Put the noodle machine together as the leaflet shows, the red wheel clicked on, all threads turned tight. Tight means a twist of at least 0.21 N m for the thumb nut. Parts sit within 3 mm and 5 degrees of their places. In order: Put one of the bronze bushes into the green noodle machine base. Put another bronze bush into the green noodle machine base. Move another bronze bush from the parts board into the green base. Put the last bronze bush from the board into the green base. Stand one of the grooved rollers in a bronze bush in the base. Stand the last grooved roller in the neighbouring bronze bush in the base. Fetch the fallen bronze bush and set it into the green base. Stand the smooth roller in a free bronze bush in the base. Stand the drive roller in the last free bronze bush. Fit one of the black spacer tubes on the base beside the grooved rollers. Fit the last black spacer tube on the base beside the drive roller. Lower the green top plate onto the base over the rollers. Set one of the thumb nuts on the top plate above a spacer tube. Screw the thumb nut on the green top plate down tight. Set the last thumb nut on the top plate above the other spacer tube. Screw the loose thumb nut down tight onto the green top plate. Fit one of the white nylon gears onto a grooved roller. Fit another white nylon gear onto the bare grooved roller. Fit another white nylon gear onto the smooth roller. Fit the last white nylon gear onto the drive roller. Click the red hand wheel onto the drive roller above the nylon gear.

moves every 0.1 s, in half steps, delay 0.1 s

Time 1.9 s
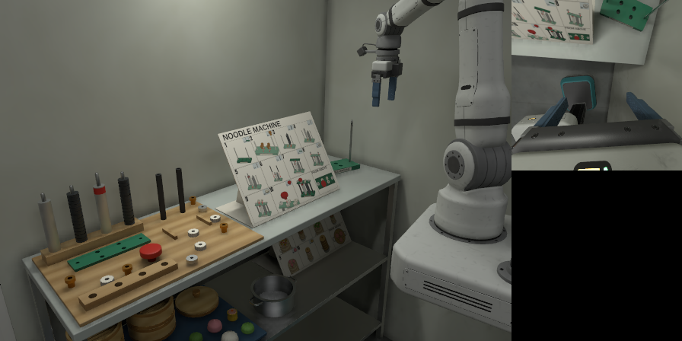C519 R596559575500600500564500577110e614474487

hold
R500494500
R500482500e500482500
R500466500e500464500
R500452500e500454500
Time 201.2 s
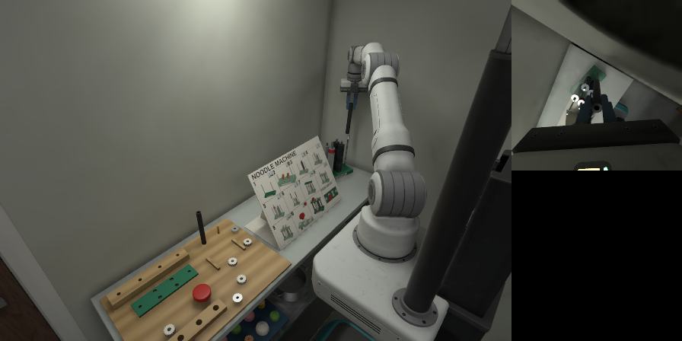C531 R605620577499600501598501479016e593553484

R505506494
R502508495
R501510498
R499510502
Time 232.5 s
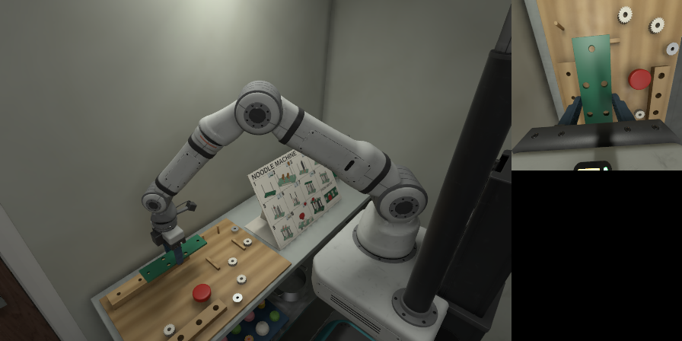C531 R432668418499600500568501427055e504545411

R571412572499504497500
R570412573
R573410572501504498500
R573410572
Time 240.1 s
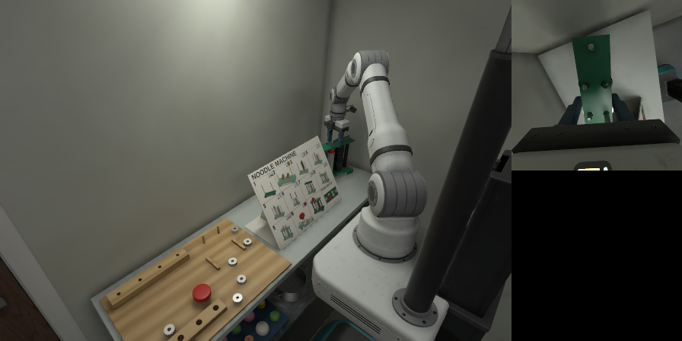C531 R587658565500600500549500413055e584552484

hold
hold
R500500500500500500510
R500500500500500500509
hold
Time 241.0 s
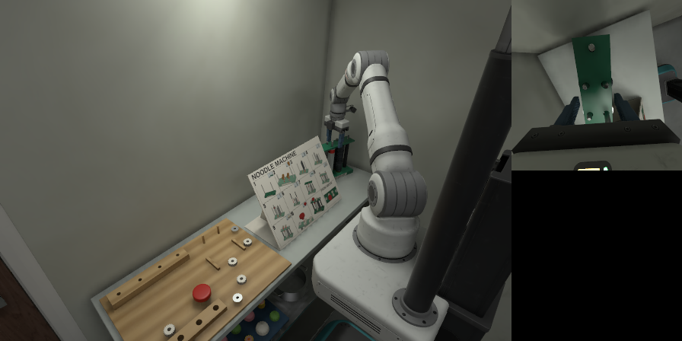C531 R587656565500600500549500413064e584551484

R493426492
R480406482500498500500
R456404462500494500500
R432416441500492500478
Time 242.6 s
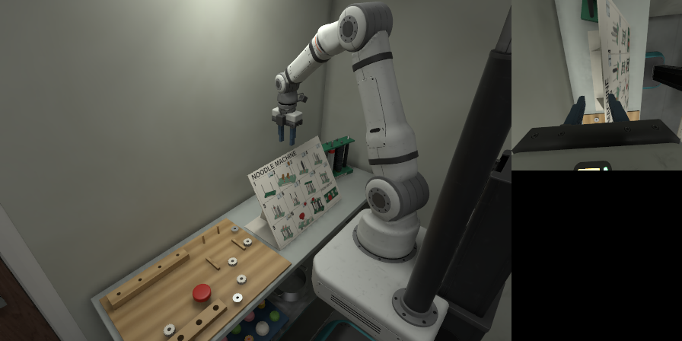C531 R519626508500600500571500430042e559518439

R396498414498488499500
R395500413499488502500
R396500414499488502500
R396500414499488502500
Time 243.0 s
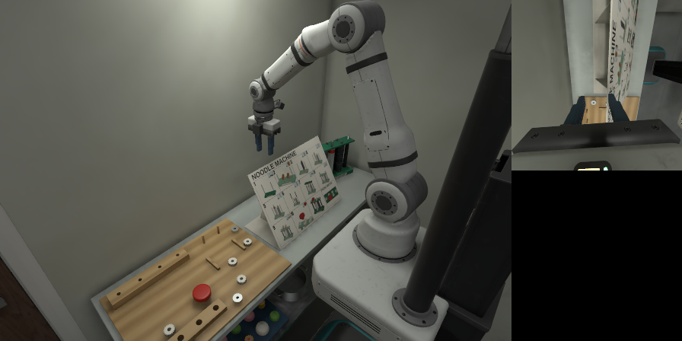C531 R495626487501600500578500437042e552517432

R396502415499488502500
R397502416499488502500
R414516428500488500500
R433540445500492500500
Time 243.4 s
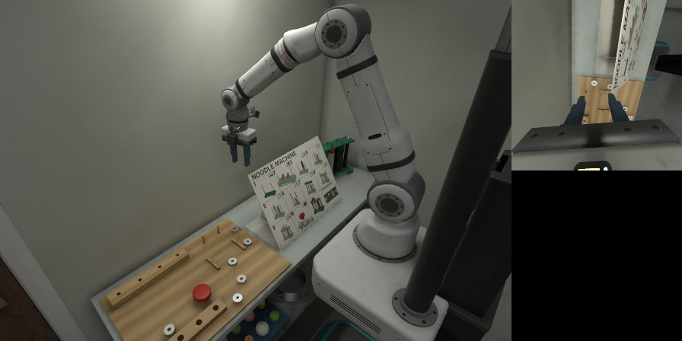C531 R477627472501600500582500443042e543519427

R456572467497494501500
R478604486
R495624496
R500632500
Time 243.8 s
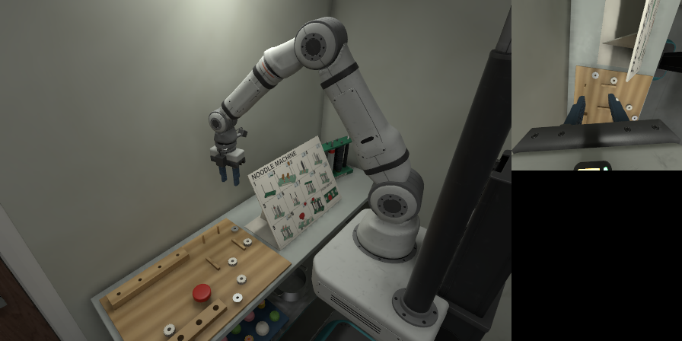C531 R471647467501600499584499445042e531527431

R500634500
R500634500
R500626500
R500614500
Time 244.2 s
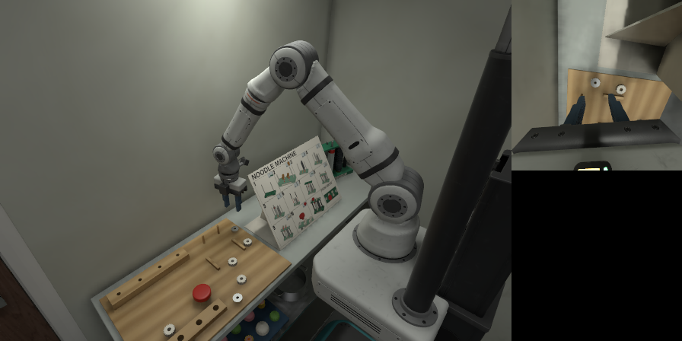C531 R471676467501600499584499445042e518541439

R500590500
R500566500
R500536500
hold
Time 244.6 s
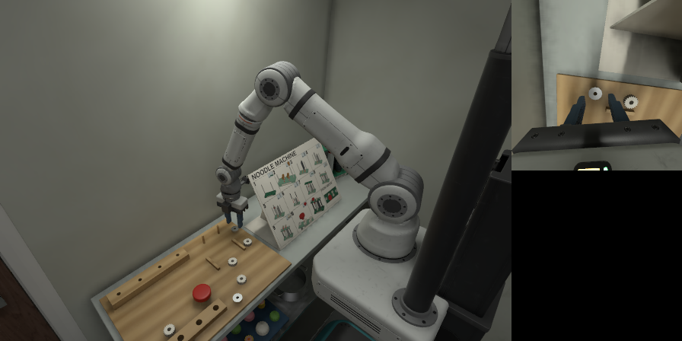C531 R471691467501600499584499445042e511551443

hold
hold
hold
R498512504
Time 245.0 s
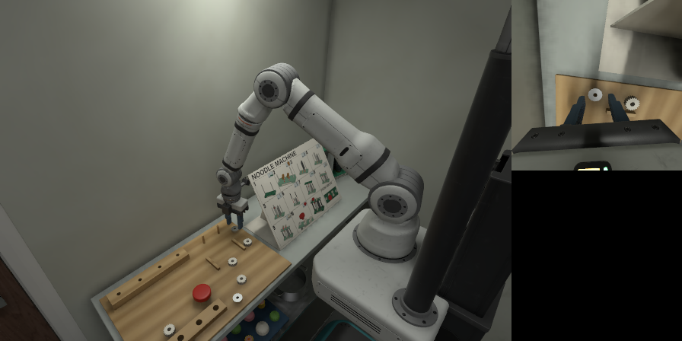C531 R471691467500600500584499445042e511551443

R498524505
R498530504
R497526501
R500518500
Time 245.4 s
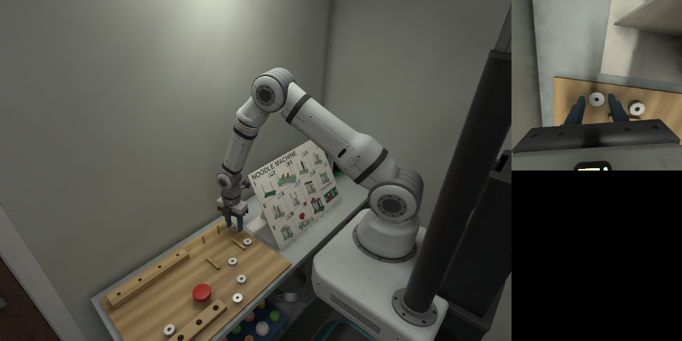C531 R470697468500600499584499445042e508555445

R500510500
hold
hold
R500500500500500500460
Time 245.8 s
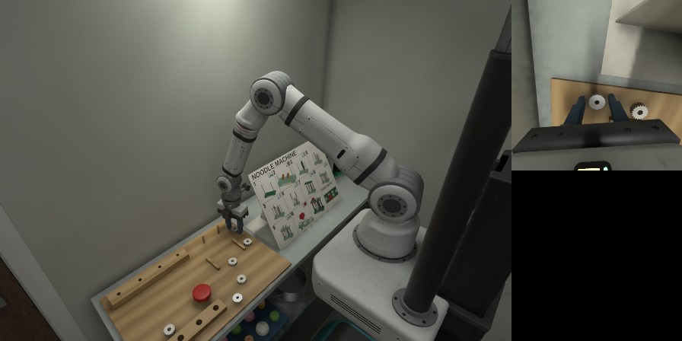C531 R470697468500600500584499445042e508556445

R500500500500500500460
R500500500500500500460
hold
hold
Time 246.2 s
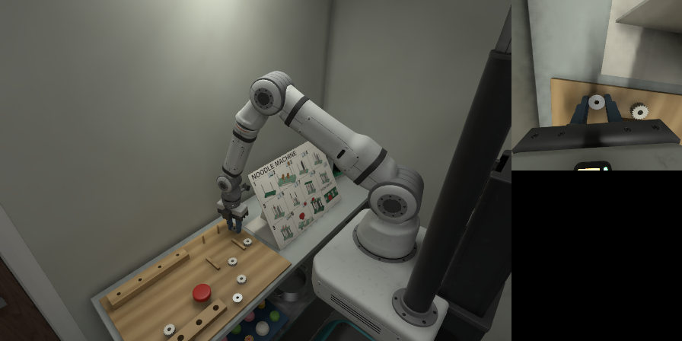C531 R470698468500600500584499445028e508556445

hold
R501498498
R501490498
R500480500
R500474500
R500476500
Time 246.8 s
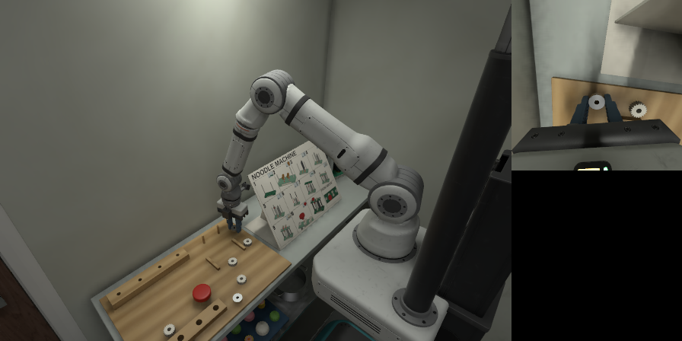C531 R470695468500600500584499445028e509554444

R500486500
R500494500
hold
hold
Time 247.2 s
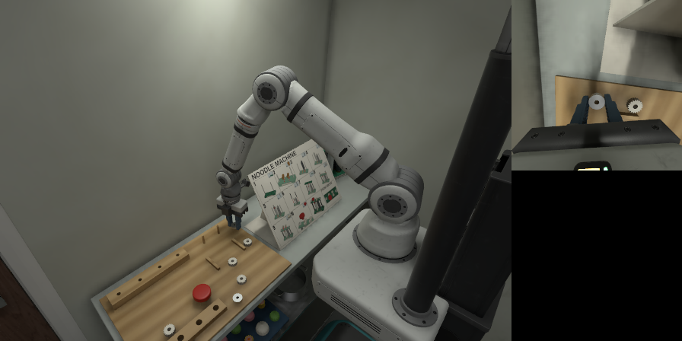C531 R470693468500600499584499445028e510552444

R500474500
R500442500
R500408500
R503388499
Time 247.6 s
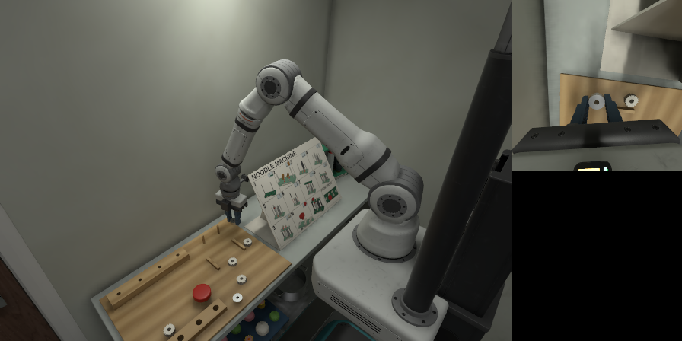C531 R470682468500600500584500445028e515545441

R502374501
R502366501
R500364500
R500366500
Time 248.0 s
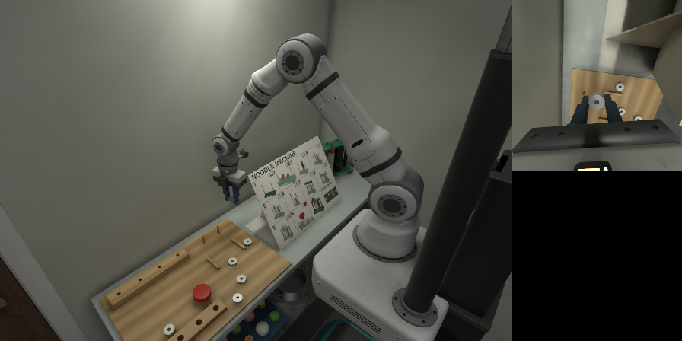C531 R470651468500600500584500445028e528530433

R505372504
R513384510
R533410528500496500500
R556440545500492500500
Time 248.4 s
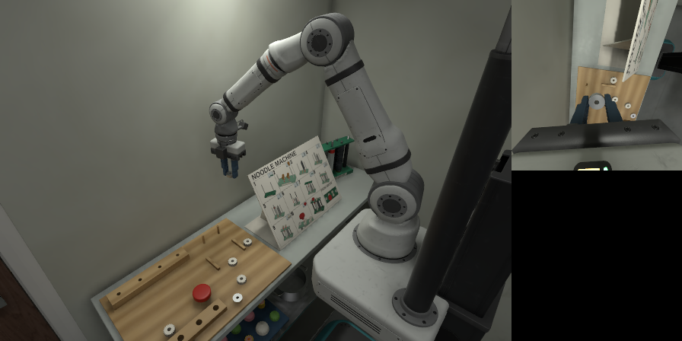C531 R475629472500600500585500447028e540521428

R581470568500490500500
R595486581500488500500
R602494586501486498500
R604496586501486498500
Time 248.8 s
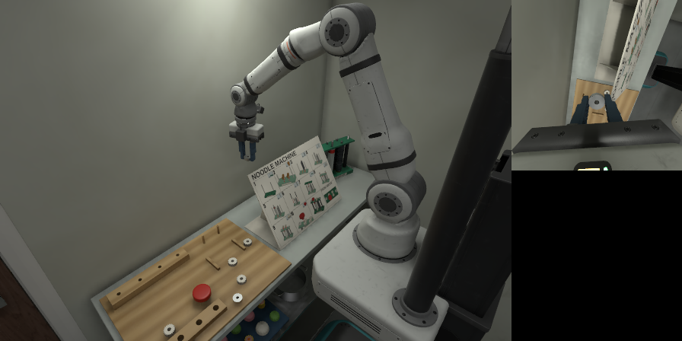C531 R495625488500600499589500455028e550518431

R604498586503488499500
R605498587502488501500
R605498587500486500500
R604500586501486498500
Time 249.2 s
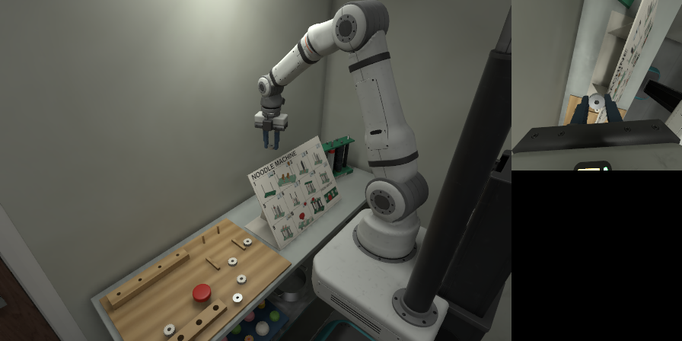C531 R514625504499600499593501462028e558518437

R603500588501486498500
R604500586501486498500
R605500589501486498500
R605500589503486499500
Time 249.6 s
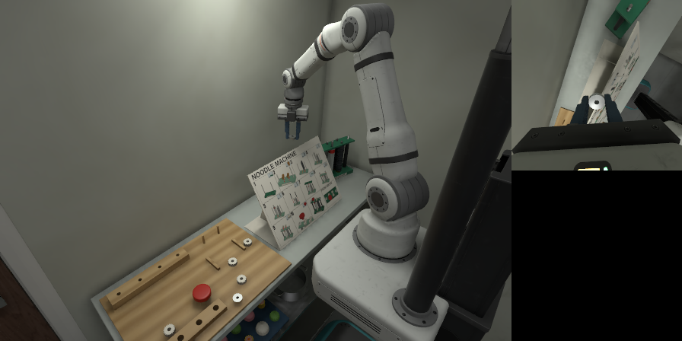C531 R536625523499600499596500472028e565520446

R603500588503488499500
R604500586501488498500
R603502588500486500500
R603506588500486500500
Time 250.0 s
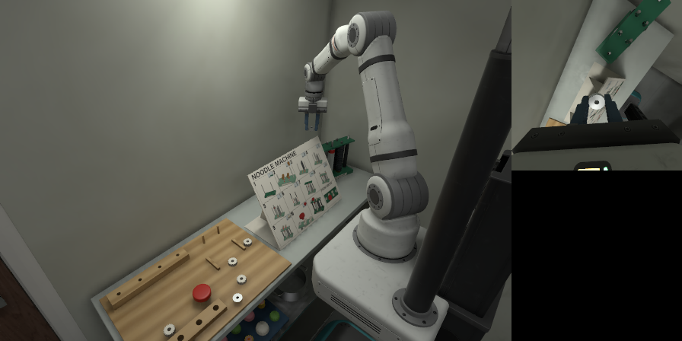C531 R558625541499600500598501481028e572526458

R602516586503488499500
R601526583503488499500
R599538582501488498500
R598546584501488498500
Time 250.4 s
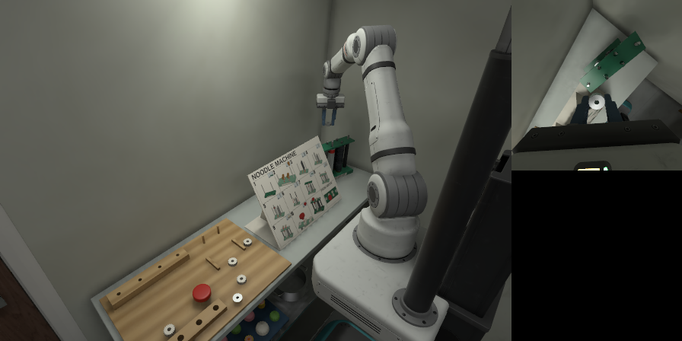C531 R580630559499600500600501491028e581537472

R594550582501488498500
R590548578502488501500
R578548566502490501500
R560548551503492499500
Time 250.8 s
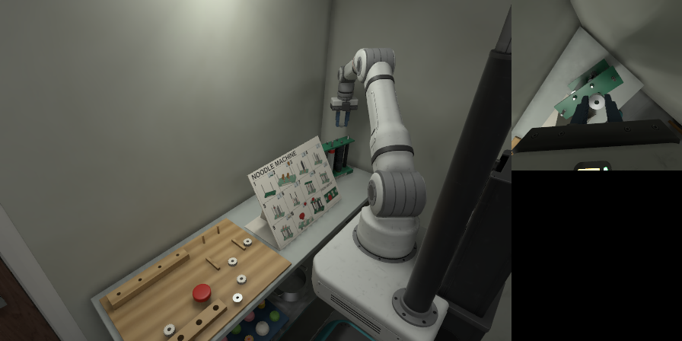C531 R600642576499600500600501500028e590555485

R534546531
R514542513501498498500
R503526503
hold
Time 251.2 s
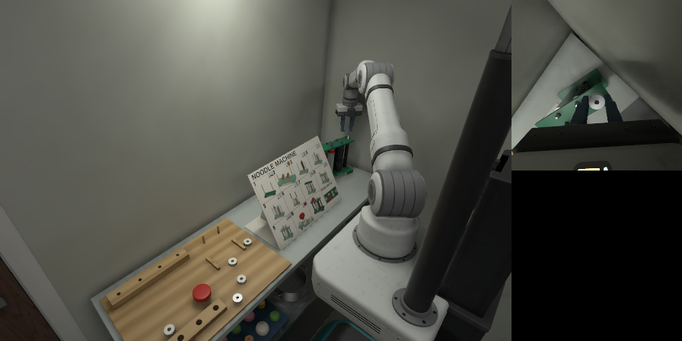C531 R603649579500600501600500501028e592563490

hold
hold
hold
R501500498
R504500495
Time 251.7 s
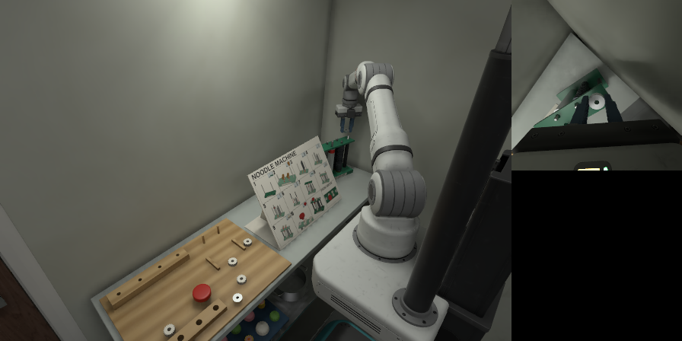C531 R603649579500600501600500501028e592562490

R506502492
R509502491
R509504491
R508504493
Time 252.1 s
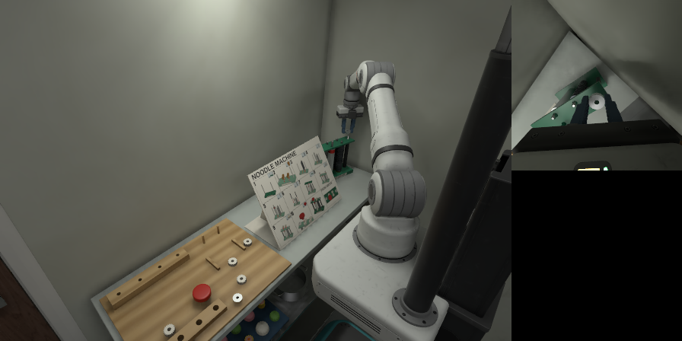C531 R605650577500600501600500501028e593561489

R506504492
R506502492
R504504495
R501508498
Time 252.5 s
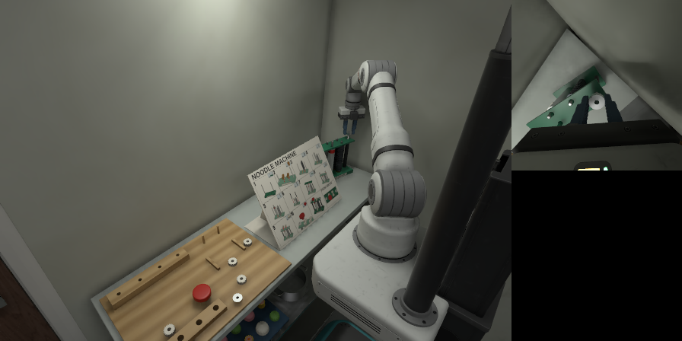C531 R606650576500600501600500501028e594560488

R500512500
R500512500
R500510500
R500510500
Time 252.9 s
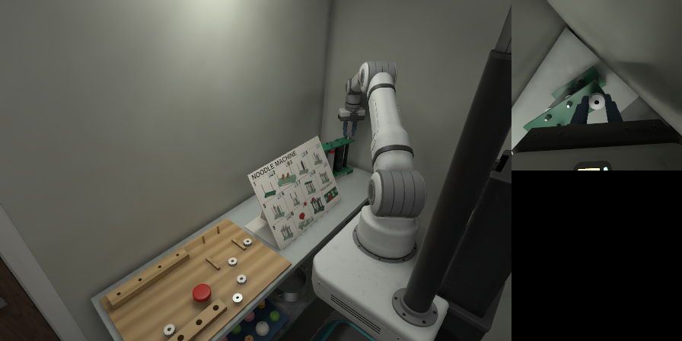C531 R606653576500600501600500501028e594561489

R498510499
R498510499
hold
R500500500
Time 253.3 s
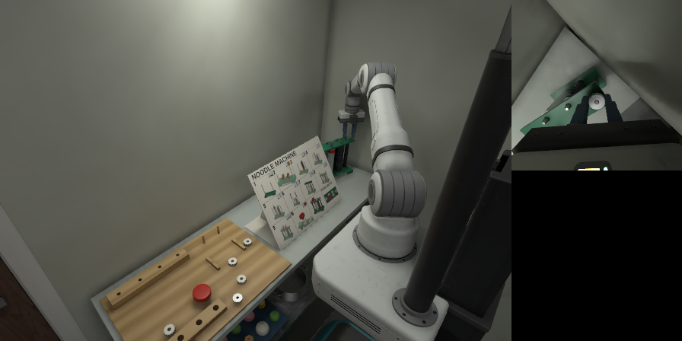C531 R606655576500600501600500501028e594562489

hold
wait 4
R500500500500506500500
R500500500499544502500
R500500500499586502500
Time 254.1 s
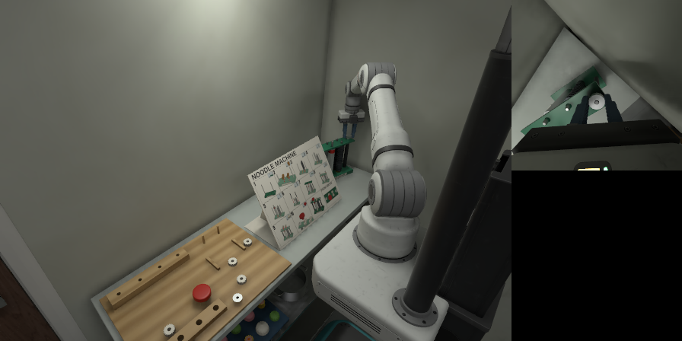C531 R606655576500600500598500480028e594562489

R500500500502608501500
R500500500502610501500
R500500500501610503500
R500500500501612503500
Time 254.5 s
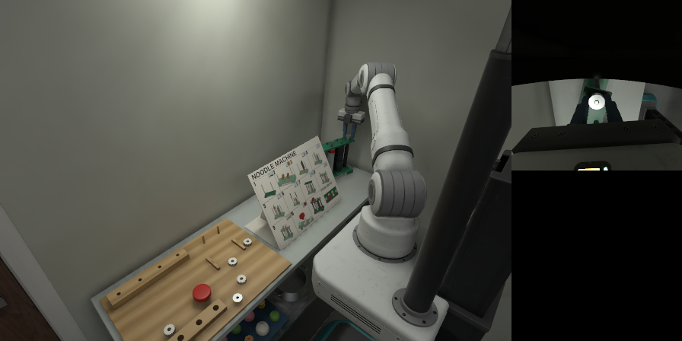C531 R606655576500600501562500422028e594562489

R500500500501612503500
R500500500502604501510
R500500500502566501509
R500500500502526501500
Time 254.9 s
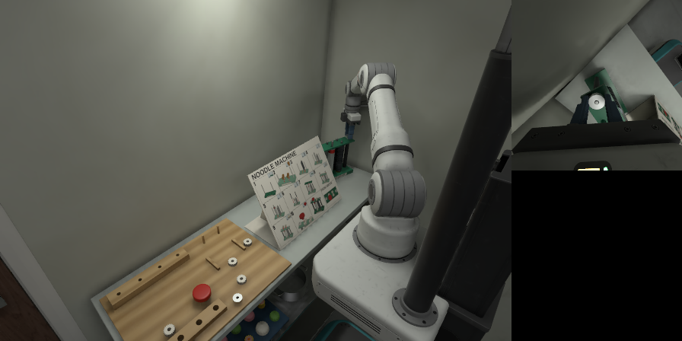C531 R606655576500600500499500400033e594562489

hold
R500498500500492500500
R500498500500456500500
R500500500500416500500
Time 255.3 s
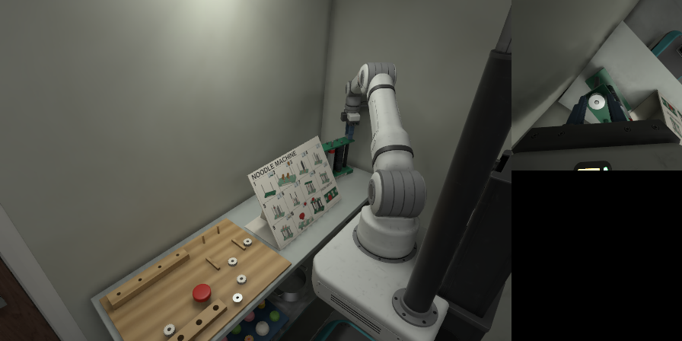C531 R606655576500600501517501402037e594562489

R500500500500396500500
R500500500500392500500
R500500500500392500500
R500500500500392500500
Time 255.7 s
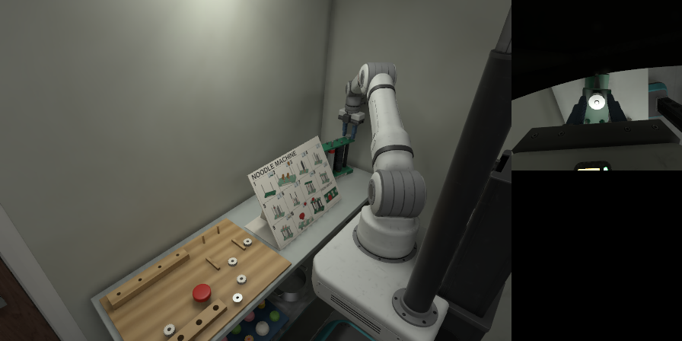C531 R606655576499600501582501442037e594562489

R500500500500392500500
R500500500499400497463
R500500500501436498500
R498498499500474500500
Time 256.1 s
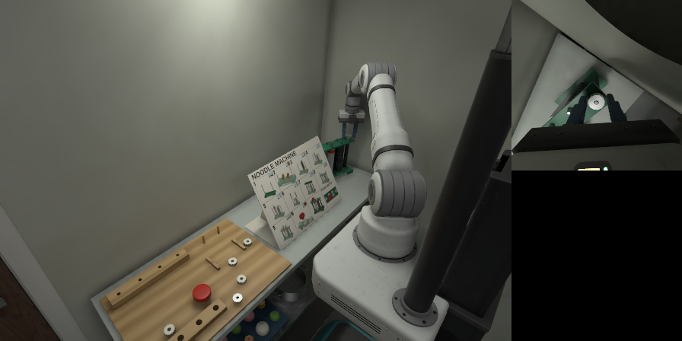C531 R606655576500600501600500495030e594562489

R501498498
R501498498500508500500
R501498498500546500500
R501498498500584500500
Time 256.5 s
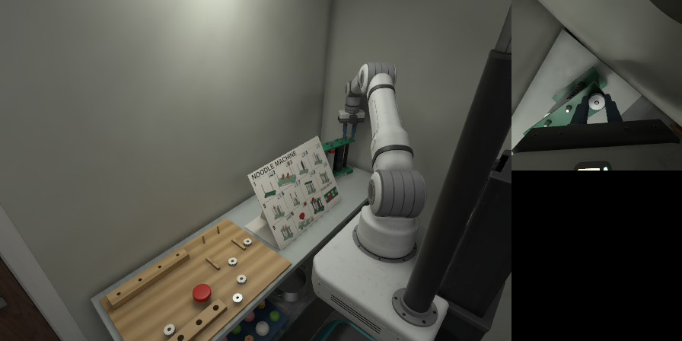C531 R606655576500600501599500485028e594562489

R501498498499604502500
R501498498499608502500
R501498498500608500500
R500498500502608501500
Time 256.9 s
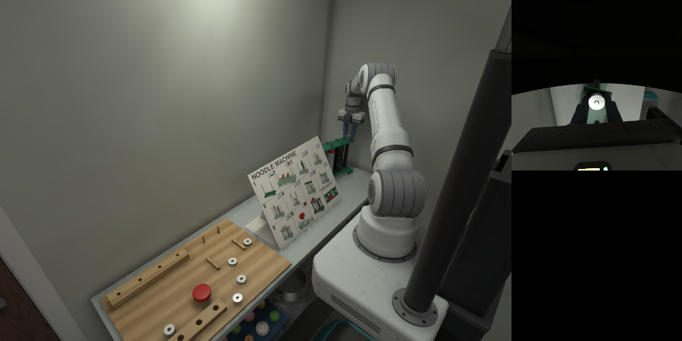C531 R606655576500600500560500420028e594562489

R500498500502608501500
R500498500502602501510
R500498500502564501509
R500498500502524501500
